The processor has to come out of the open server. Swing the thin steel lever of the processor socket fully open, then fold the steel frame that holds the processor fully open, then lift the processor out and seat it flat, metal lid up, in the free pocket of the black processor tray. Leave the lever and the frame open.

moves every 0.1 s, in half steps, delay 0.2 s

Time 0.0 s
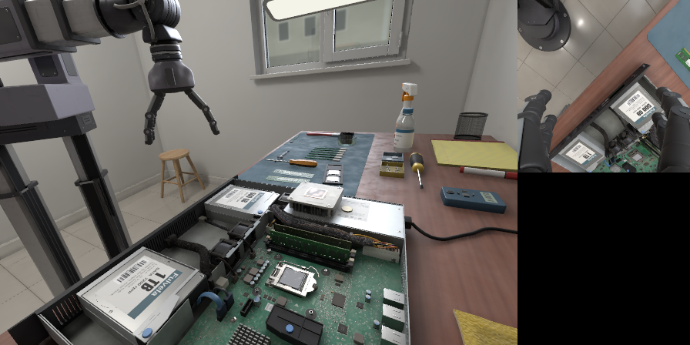C522 R454524386500600500596500528126t518426647i518574647m482574647r482426647e430462391

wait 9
R500500498
R505500492498504496500t500506500i500494500m500494500r500506500
R511500485499508490500t500512500i500489500m500489500r500511500
R523498470497514484500i500489500m500489500r500511500
R534496455496520478500t500509499i500489499m500489499r500511499
R541494445494524473500t500506500i500489500m500489500r500511500
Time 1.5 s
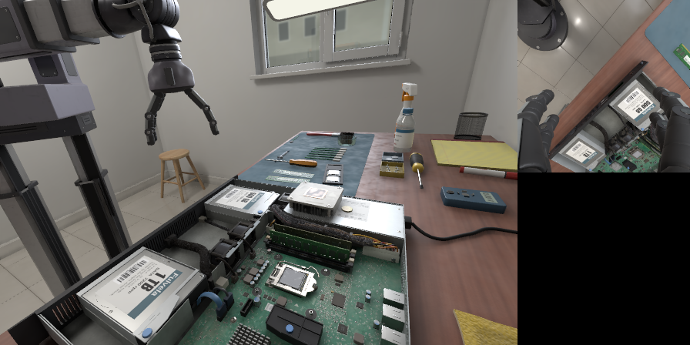C522 R456524384504600499597496524115t518435647i518566647m482566647r482434647e429462389

R543490441495526469500t500505500i500489500m500489500r500511500
R546486436495528469500t500506500i500488500m500488500r500512500
R548484434496528472500t500507500i500489499m500489499r500511499
R554484428496530474500t500508500i500489494m500489494r500511494
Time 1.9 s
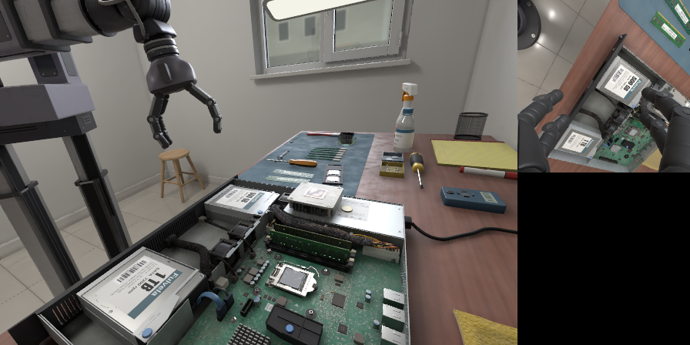C522 R465522372522597494597478508094t518443647i518553647m482553647r482447647e427462382

R558482427498530474500t500508500i500488488m500488488r500512488
R561482421500532476500t500508498i500487485m500487485r500513485
R563484417502532478500t500509495i500489489m500489489r500511489
R566486413506532480500t500509491i500489494m500489494r500511494
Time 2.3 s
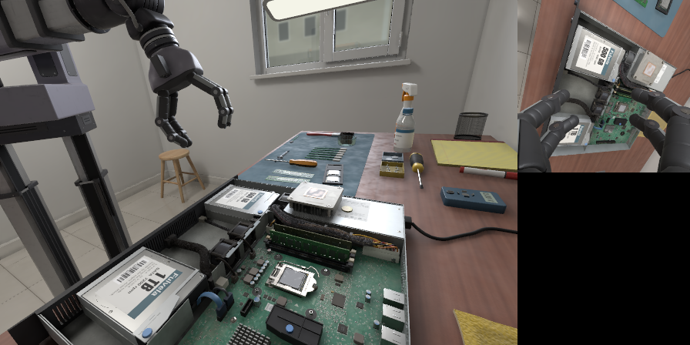C522 R478518355539591485590459486065t518454646i518535636m482535636r482465636e430462373

R568488413507532485500t500510488i500490498m500490498r500510498
R568492411509532489500t500511489i500495500m500495500r500505500
R572496412509532491500t500510493i500495500m500495500r500505500
R568498411511530493500t500508496i500496500m500496500r500504500
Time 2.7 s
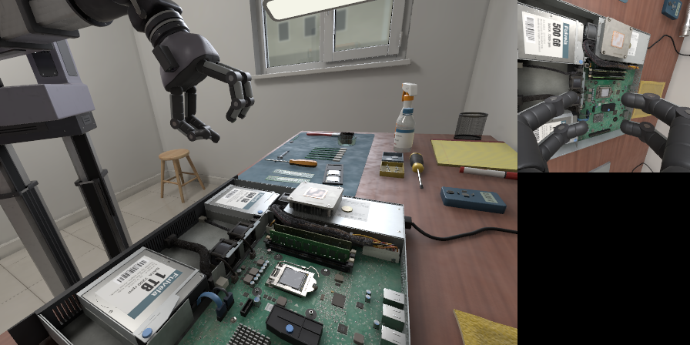C522 R490516339545587480580451466044t518465636i518524631m482524631r482476631e441462359

R568498413511530493500t500508499i500496500m500496500r500504500
R563500419510528495500t500507500
R554500432508524495500t500505500
R536500453506516497500t500504500
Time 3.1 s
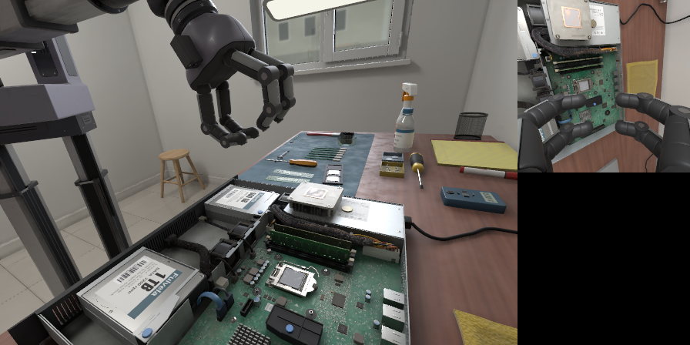C522 R506515319544587477567451444027t518477631i518520631m482520631r482480631e456462344

R523498470502510498500t500500499i500497499m500497499r500503499
R509500487t500502498i500493497m500493497r500507497
R502500496500502500500t500501500i500500501m500500501r500500501
Ri500502501m500502501r500498501
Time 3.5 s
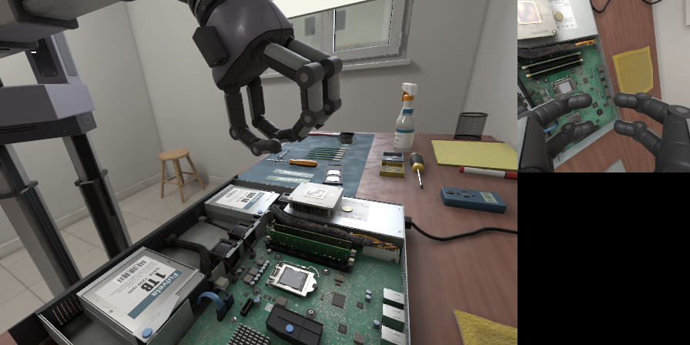C522 R511515312544587476561452438023t518480630i518518630m482518630r482482630e462462338

hold
hold
R500506500e498506500
R500516500e500516500
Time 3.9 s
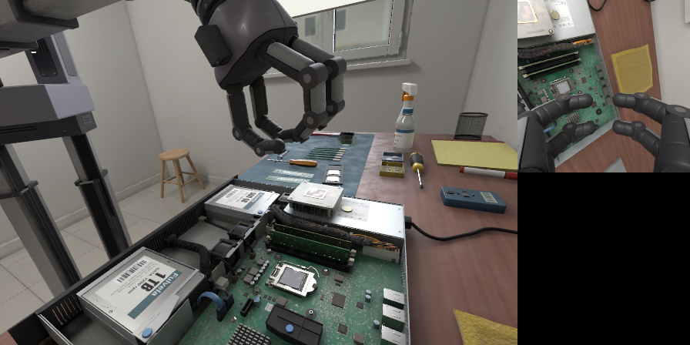C522 R511516312544587476561452437022t518481631i518519631m482519631r482481631e462462338

R502528500e500530500
R502540500e500538498
R500552500e502546498
R500562500e506548497
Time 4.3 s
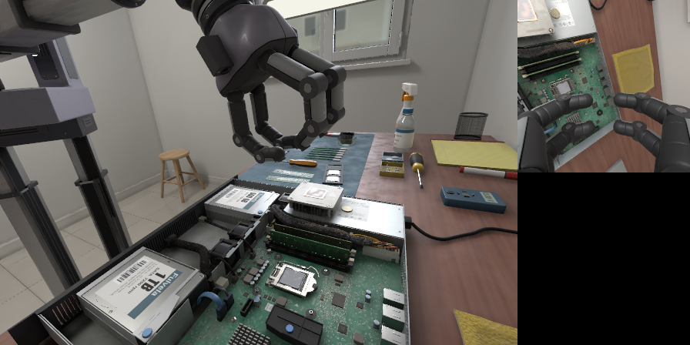C522 R511519312544587476561452437022t518481631i518519631m482519631r482481631e462467338

R500560500e504546496
R500556500e502548498
R500556500e500546500
R500554500e500546500
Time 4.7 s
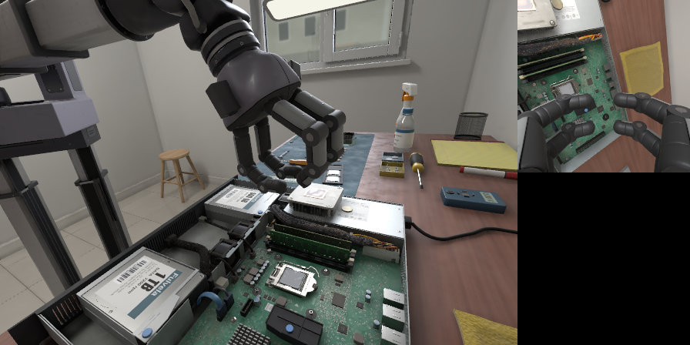C522 R511530312542588477562453437022t518481631i518519631m482519631r482481631e463477338

R500558500e500546498
R500556500e500546500
R500554500e498546500
R500556500e498548500
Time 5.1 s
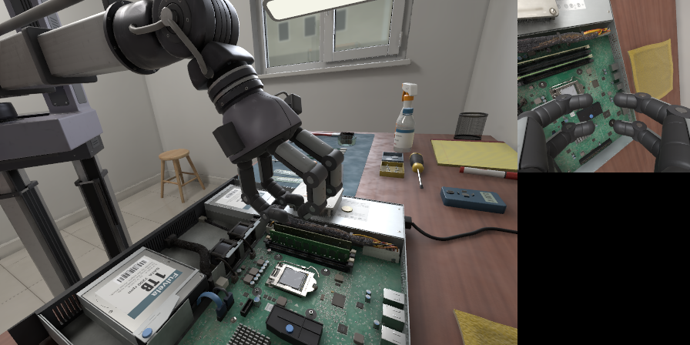C522 R511540312542588477562453437022t518481631i518519631m482519631r482481631e463487338

R500556500e498548500
R500554500e500546498
R500556500498500496500e500546498
R500556500e500546498
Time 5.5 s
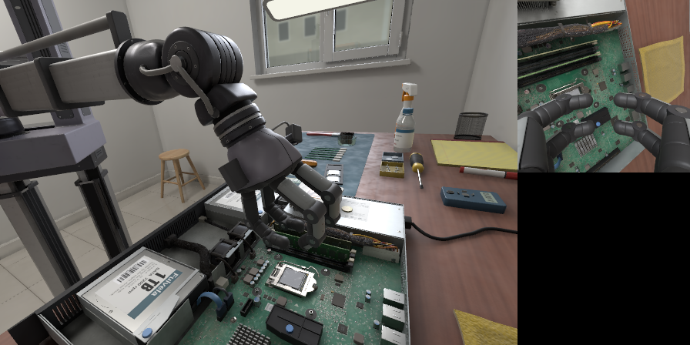C522 R511551312542587477562453437022t518481631i518519631m482519631r482481631e463497338

R500552500e498548500
R500542500e494546503
R500528500e494530503
hold
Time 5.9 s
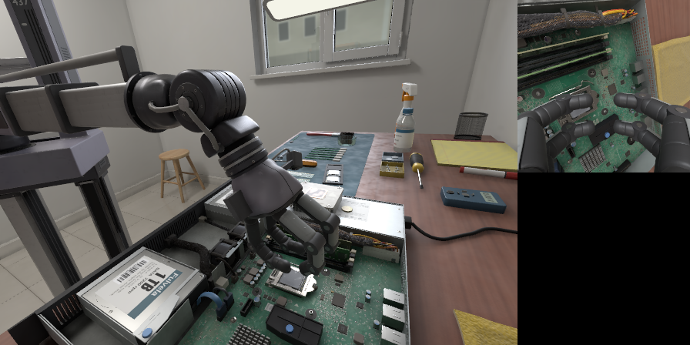C522 R511560312543587477561453437022t518481631i518519631m482519631r482481631e462507338

hold
R500500500500500502500
R500508502501502508500
R501516506500504518500
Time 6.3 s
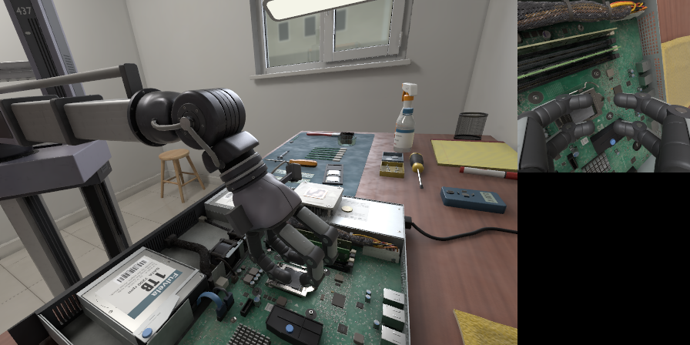C522 R511562312544587476561452437022t518481631i518519631m482519631r482481631e462509338

R505518510498506526500
R509516513491510531500
R509512515489510533500
R509508513487510535500
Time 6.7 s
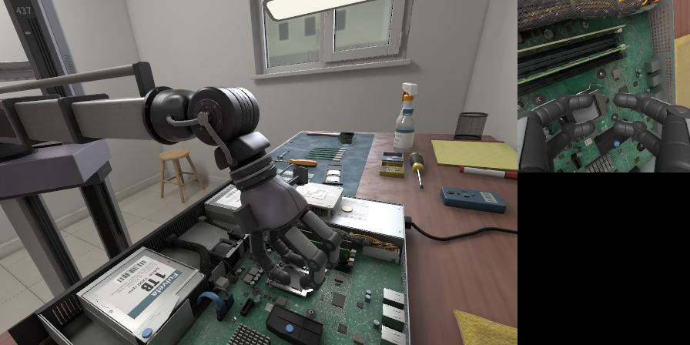C522 R512565313531591474565460435022t518481631i518519631m482519631r482481631e472509341

R509504511489508535500
R507502509493506536500
R506504504503502532500t500498501
R504508502513502531500
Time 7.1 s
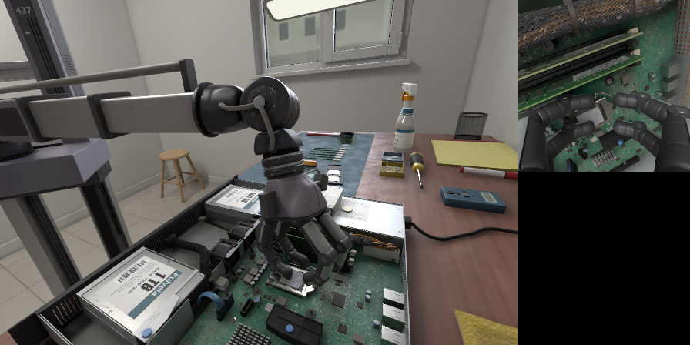C522 R512566316504594465570473434021t518482630i518519631m482519631r482481631e487509346

R504508500520502528500t500497502
R504506500520502522500t500497502
R502502502515502515500
R502500500509500509500
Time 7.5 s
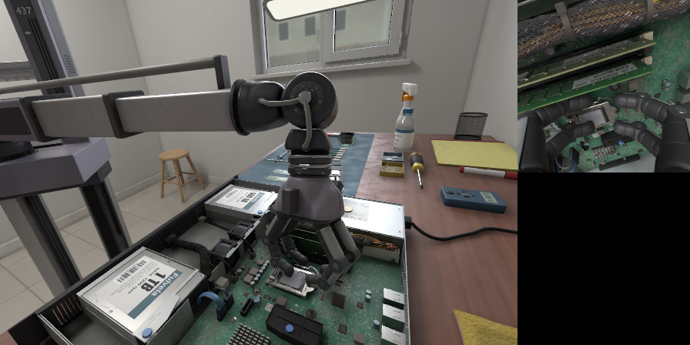C522 R512568316487596474573491432022t518481630i518519631m482519631r482481631e498509340

R500500500504500504500
hold
Rt500501500
Rt500503500i500497500m500497500r500503500
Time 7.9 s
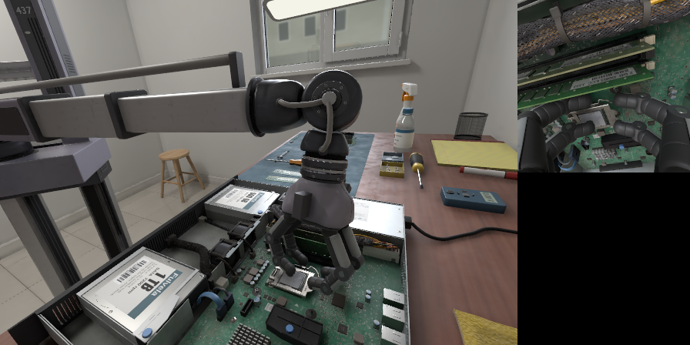C522 R512568316481596480573500432023t518480631i518519631m482519631r482481631e501509338

Rt500506500i500495500m500495500r500505500
Ri500495500m500495500r500505500
Rt500504500i500495500m500495500r500505500
Rt500503500i500498500m500495500r500505500
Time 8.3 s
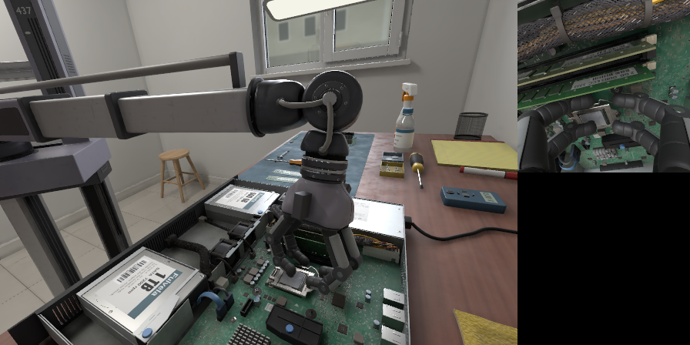C522 R512568316481596480573500432015t518485631i518515631m482515631r482485631e501509338

Rt500503500i500500499m500495500r500505500
R500500500t500504500m500495500r500505500
Rt500499500m500495500r500505500
Rm500495500r500505500
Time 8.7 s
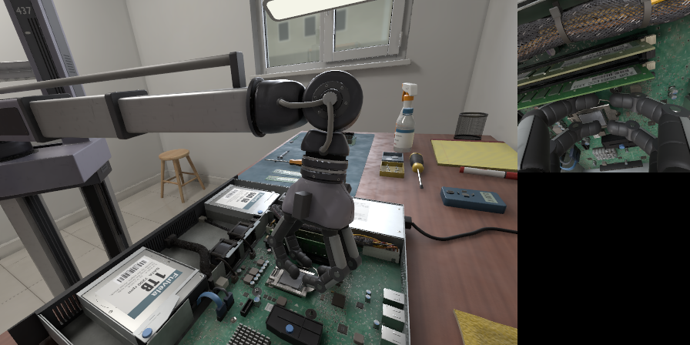C522 R512568316481596480573500432011t518488631i518515631m482510631r482490631e501509338

Rt500501499i500498500m500498499r500502499
Rt500505497i500493497m500495496r500505496
Rt500508496i500490496m500491494r500508494
Rt500505497i500493497m500494496r500505496
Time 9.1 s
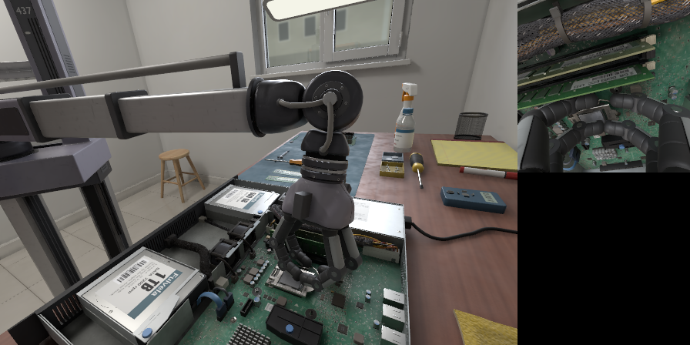C522 R512568316481596480573500432010t518488630i518514630m482507630r482493630e501509338

Rt500503499i500497499m500497498r500503498
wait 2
R498496498
R498484496e500484498
R498472496e500472498
R498466498t500503498i500497498m500496498r500504498e500468498
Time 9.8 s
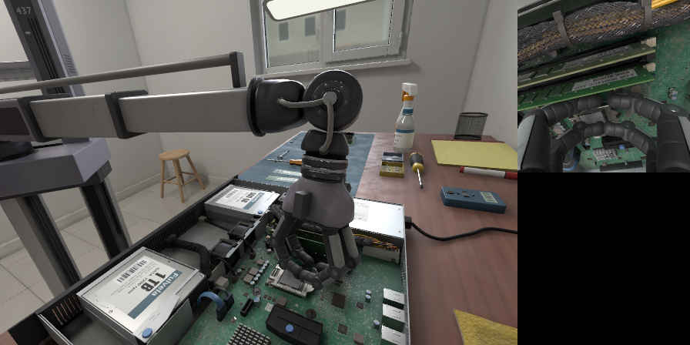C522 R513567317482596480573500432005t518490630i518512629m482506629r482494629e501508338

R498476498e500478498
hold
R503502494i500499500
hold
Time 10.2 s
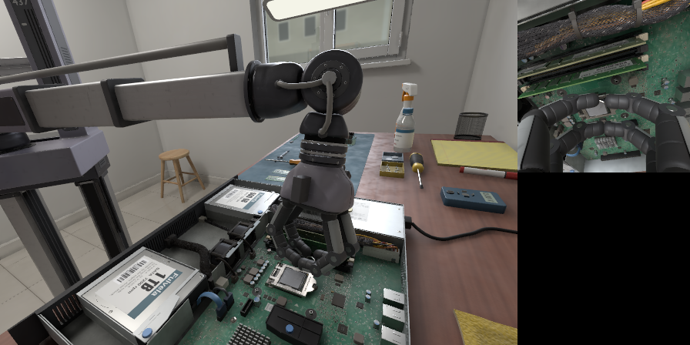C522 R512562317481596480573500432005t519488632i518509628m482506629r482494629e500503339

hold
hold
R500496496494500503500
R496490500485500507500
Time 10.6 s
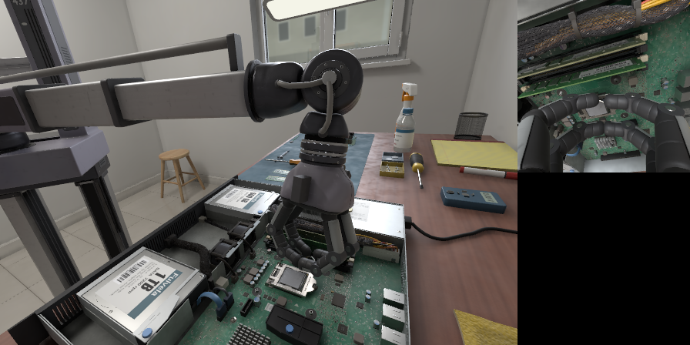C522 R512562317481596480573500432005t519488632i518508628m482506629r482494629e500503338

R490484503479500510500t500504497i500501501m500498499r500502499
R481482506477500510500t500502498i500502502m500502500r500498500
R477482508476500502500t500500499i500503502m500505501r500495501
R473484510475500492500i500503502m500505501
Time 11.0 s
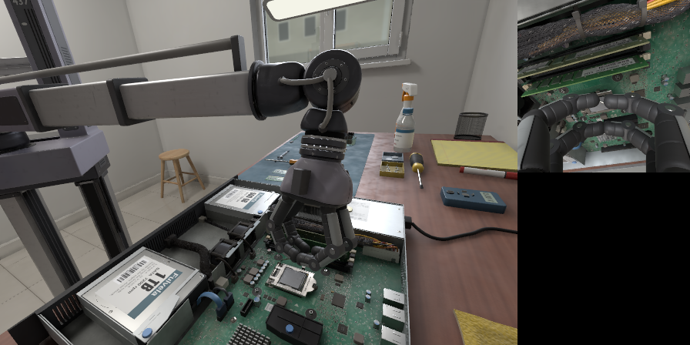C522 R511560318477593470574497433004t519489631i518508628m482506629r482494629e501503346

R473486510475500482500t500499501
R477488512478500478500
R477490514482500476500i500501501
R475490516486500479500i500500501
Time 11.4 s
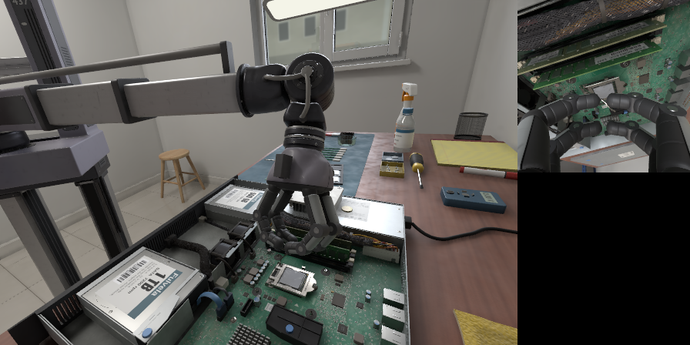C522 R506557319483588455573480434007t519488630i518512630m482511630r482489630e491503356

R473490516489502489500i500499500
R475490516492502501500
R477492516495502512500i500499499
R474494518498502520500
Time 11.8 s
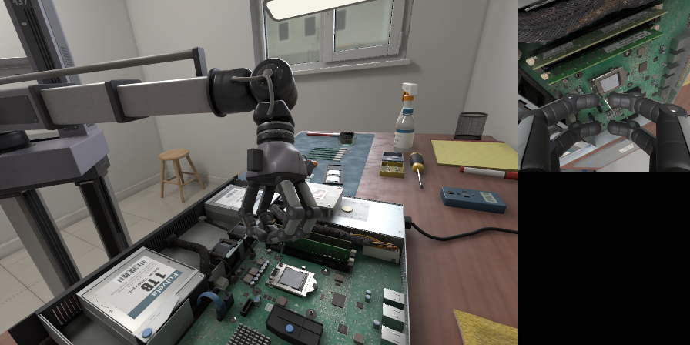C522 R501555322492584446569466436008t519488631i518512631m482511631r482489630e482503363

R479498514506502527500
R483502511512500529500
R485504509518500528500
R485508509522500524500
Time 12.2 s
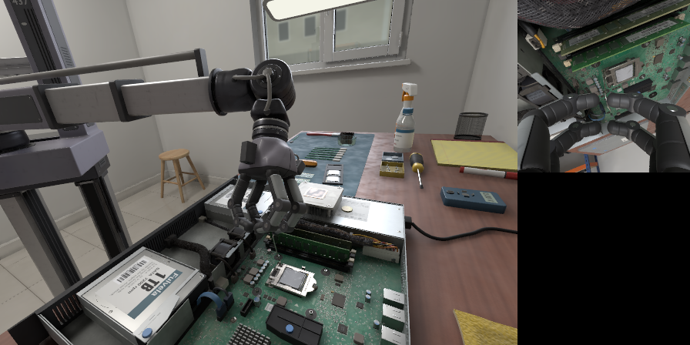C522 R496554325479583447573477436007t519488631i518511630m482511631r482489630e486503364

R485512507523502516500
R486514505520502506500
R488512505514502499500
R492508501510500499500t500498500i500503500m500503500r500497500
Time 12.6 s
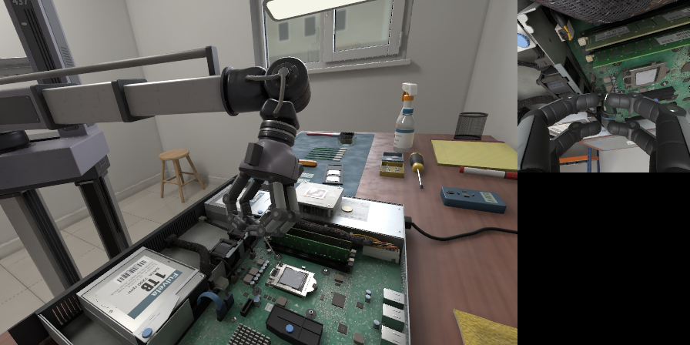C522 R493556327468586460575497434007t519488631i518511630m482511631r482489630e489503359

R496504502t500494500i500507501m500507500r500493500
R498502502502500500500i500507502m500506500
Ri500507502
Ri500504501
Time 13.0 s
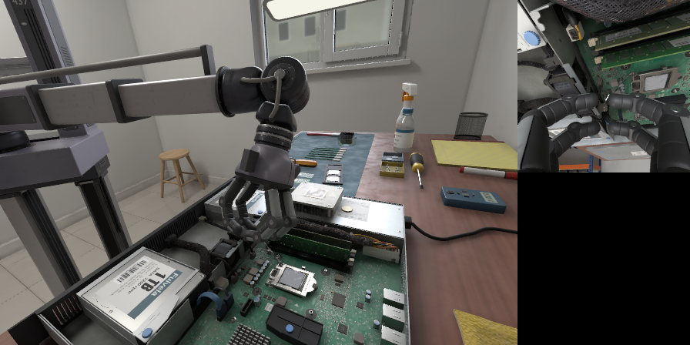C522 R492557328468588465574500433017t519484631i518517630m482516631r482484630e487503357

Ri500500501
R500500500i500498500
hold
hold
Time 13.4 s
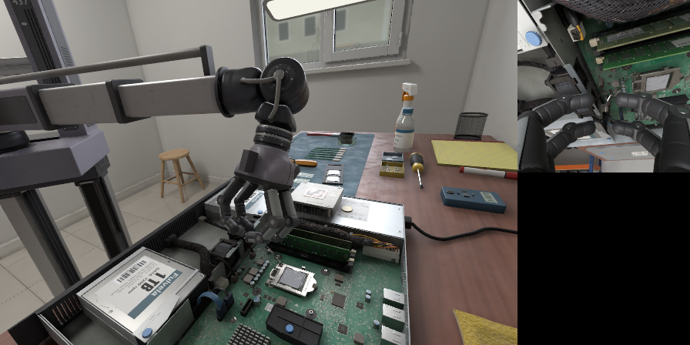C522 R491557328468588465574500433021t519482631i518519631m482518631r482482630e487503357

R502496504496500502500
R505494510494500503500
R507490515492498503500
R509488513490498505500
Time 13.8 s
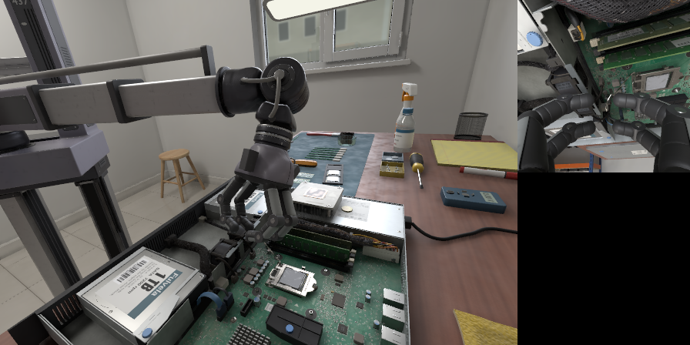C522 R492557329467587463574499433020t519482631i518518631m482518631r482482630e488503359

R511484509484498503500
R516484505482500498500
R520490496481504486500
R527496486482508476500
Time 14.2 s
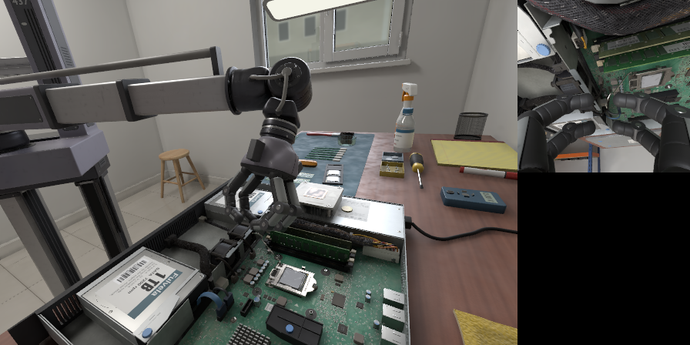C522 R495554330467582453575492434020t519482631i518518631m482518631r482482630e491503365

R528498482483512468500
R527498484483514466500
R523496484485516467500
R524498482487518467500t500497500i500502500m500503500r500497500
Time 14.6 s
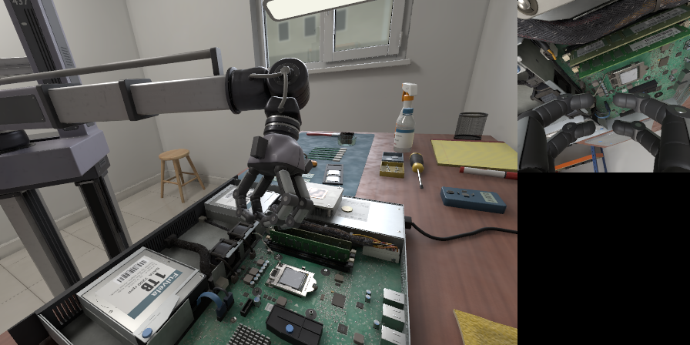C522 R500553327478581446566471431020t519482631i518518631m482518631r482482630e489503367

R522500482491518465500t500492500i500508500m500509500r500492500
R520502482495520465500t500490500i500510500m500510500r500490500
R516504481499520466500m500508500
R516506481501520464500
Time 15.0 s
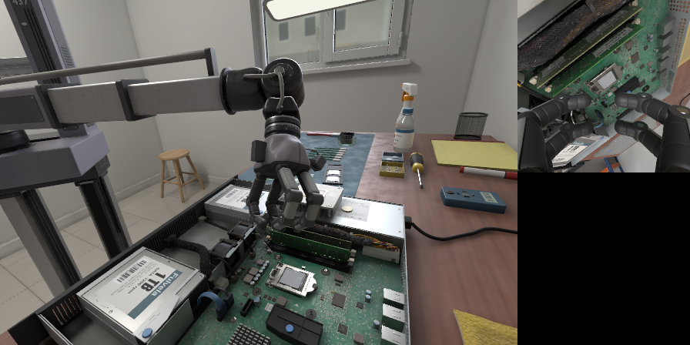C522 R505553323490581442548453426033t519475631i518524631m482524631r482476631e487503366

R513506483503518464500
R513506483505518464500
R513506483507518464500
R513504483509520465500
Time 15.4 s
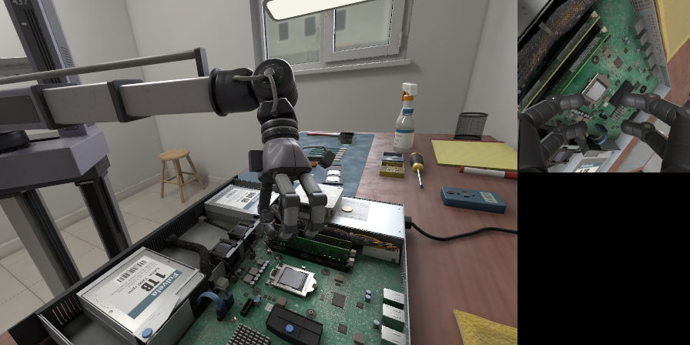C522 R508554320503583444524445420041t519472631i518528631m482528631r482472631e482503362

R512504483511518467500
R511504485511518469500
R509502487513518469500
R509500487515520467500
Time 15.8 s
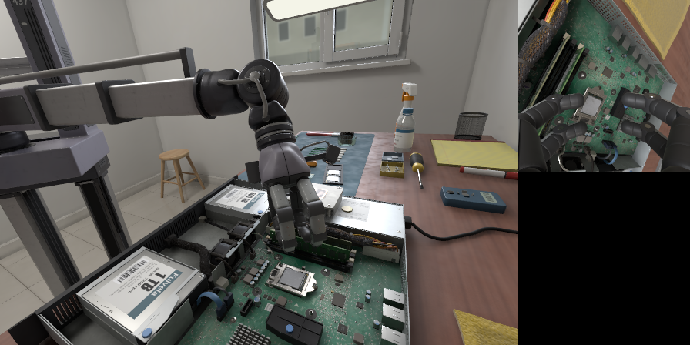C522 R511555317516585449500448414041t519472631i518528631m482528631r482472631e478503356

R507500485515518467500
R509500487517518469500
R509500487519518469500
R509498487521518470500
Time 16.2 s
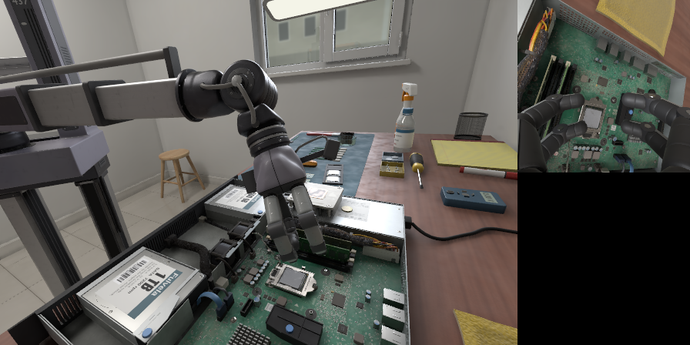C522 R513555314528585455477460411041t519472631i518528631m482528631r482472631e472503351

R507496489522516472500
R505496488524516472500
R505496490524514474500
R503496492524512478500
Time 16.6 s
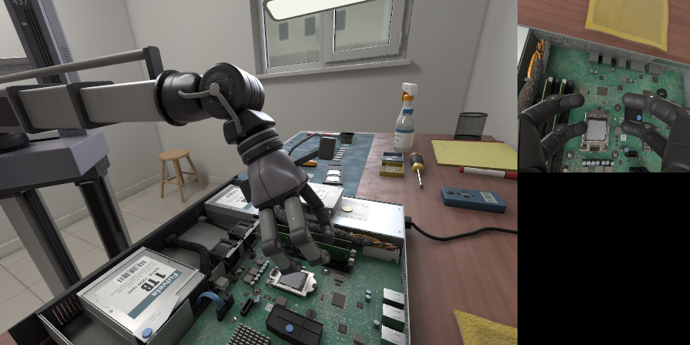C522 R515555312541584464460481410041t519472631i518528631m482528631r482472631e467503344

R503498492519510484500
R500498496513506489500
hold
hold
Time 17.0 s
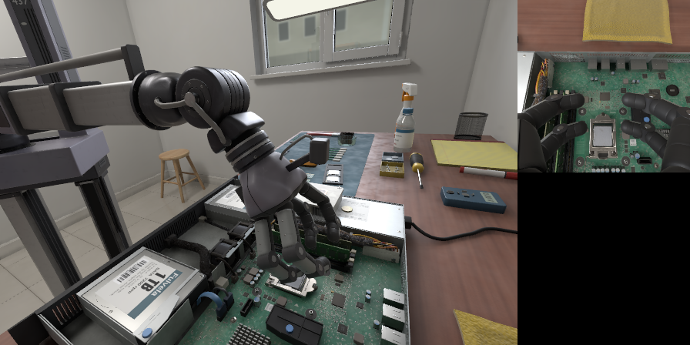C522 R516554311549583473452499412041t519472631i518528631m482528631r482472631e464503339

R500502500500500500500
hold
hold
R500510500e500508500
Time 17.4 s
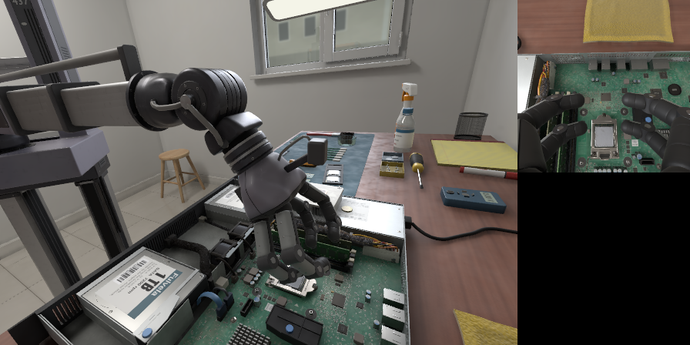C522 R516554311549583473452500412041t519472631i518528631m482528631r482472631e463503338

R500524500e500524500
R500538500e500538500
R500538500e500538500
R500528500e500528500
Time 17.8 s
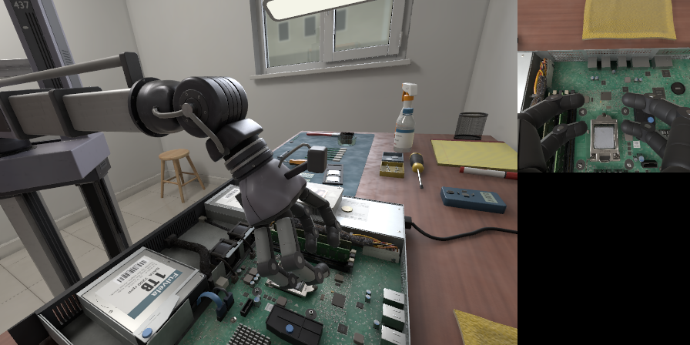C522 R516558311549583473452500412041t519472631i518528631m482528631r482472631e463507338

hold
hold
hold
R500506498503500506500
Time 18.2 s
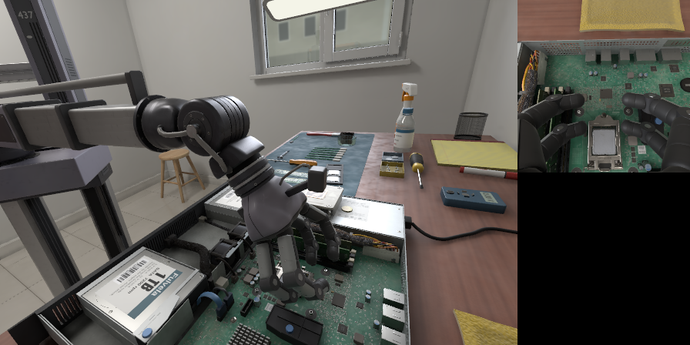C522 R516562311549583473452500412041t519472631i518528631m482528631r482472631e463511338

R500512498505500510500
R502516498507500513500
R500516500507500513500
R500512500507500511500
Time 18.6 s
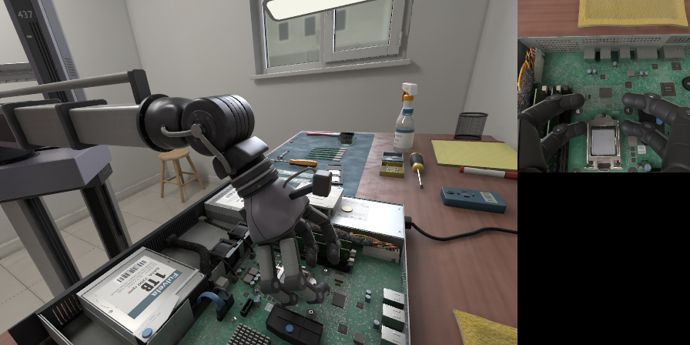C522 R516564311545586475452500412041t519472631i518528631m482528631r482472631e466511337

R500508500503500506500
R502504500502500504500
hold
hold
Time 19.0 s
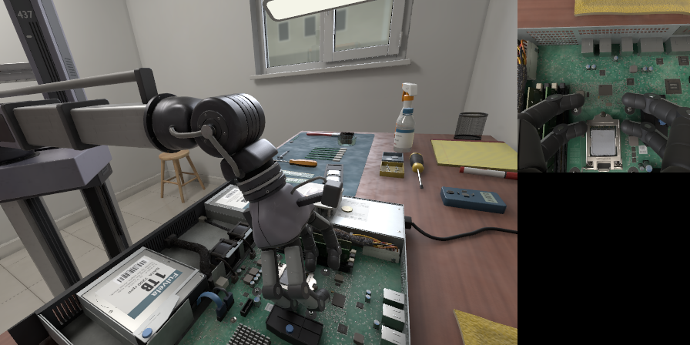C522 R516566310540589479452500412041t519472631i518528631m482528631r482472630e469511335

Rt500506500i500497500m500497500
Rt500507500i500495500m500495500
Ri500495500m500495500
Ri500495500m500495500
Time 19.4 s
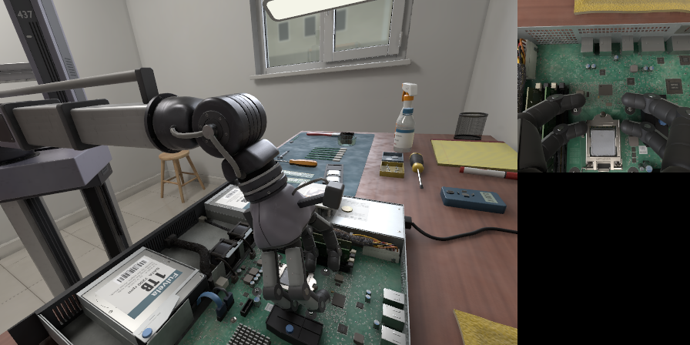C522 R516566310540589479452501412034t519476631i518526631m482526631r482472630e469511334

Rt500498499i500498499m500497499r500503500
Rt500499498i500496497m500495497r500506498
Ri500497498
Rt500501499
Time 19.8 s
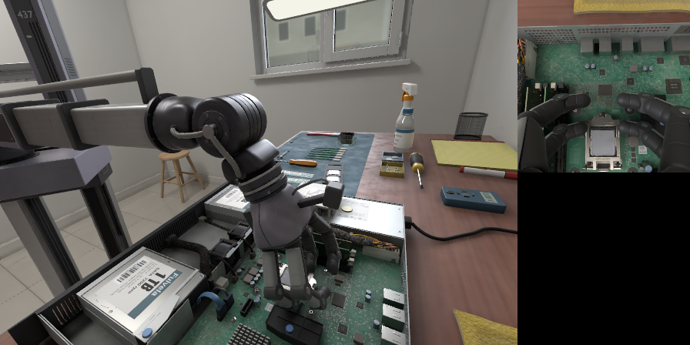C522 R516566310540589479452501412028t519477630i518521629m482525631r482472630e469511335

Rm500494498r500507498
Rt500502500i500498499m500493497
Ri500497499m500492497r500508497
Rt500502499m500491497r500509497
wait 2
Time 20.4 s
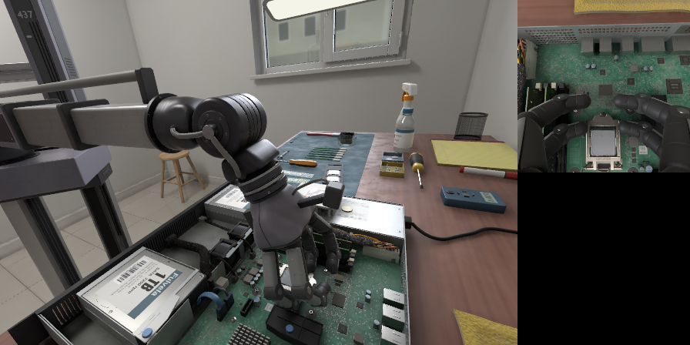C522 R516566310540589479452501412022t519479629i518517628m482525630r482472630e469511334

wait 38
R500494502495502494500
R498486502491502489500
R496478504489500483500
R492474505488500479500
R489472507488500479500
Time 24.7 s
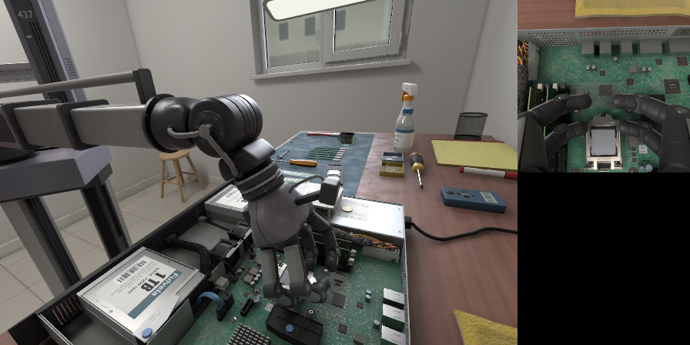C522 R515564311544586476452500412021t519480628i518517628m482525631r482473630e465511337

R487472509490500481500
R489478507493500485500m500491496
R489484507495500490500
Rt500497501i500503501m500495497r500505498
